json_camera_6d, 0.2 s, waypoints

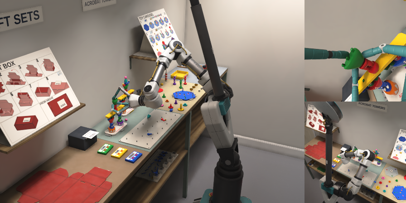R -250 6 2053, -90 5 43, 20 93 31, 29, tips 0 -21 167, 19 11 167, -18 10 167. Camera 1002, 0 -91 -40
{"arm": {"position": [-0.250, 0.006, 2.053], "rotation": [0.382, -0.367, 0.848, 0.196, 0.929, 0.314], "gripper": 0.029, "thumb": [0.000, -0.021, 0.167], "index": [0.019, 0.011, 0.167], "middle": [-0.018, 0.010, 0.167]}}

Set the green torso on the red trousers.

{"arm": {"position": [-0.250, 0.006, 2.053], "rotation": [0.382, -0.368, 0.848, 0.196, 0.929, 0.314], "gripper": 0.015, "thumb": [0.000, -0.018, 0.165], "index": [0.017, 0.009, 0.166], "middle": [-0.015, 0.009, 0.165]}}
